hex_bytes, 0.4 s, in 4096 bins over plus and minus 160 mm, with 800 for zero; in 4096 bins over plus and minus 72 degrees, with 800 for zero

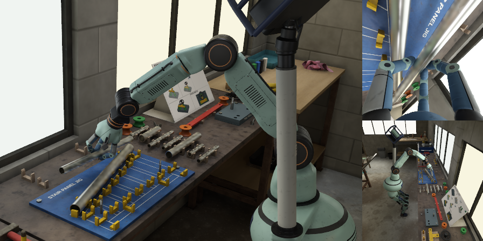R -244 766 1519, -42 87 26, -75 -49 44, 20, tips 0 -25 147, 10 10 143, -10 10 143. Base. Camera 1707, 3 38 92, 100 -7 0

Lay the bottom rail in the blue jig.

7C63D15A280F808803F7A80080080080E7F37FF800800800800800800
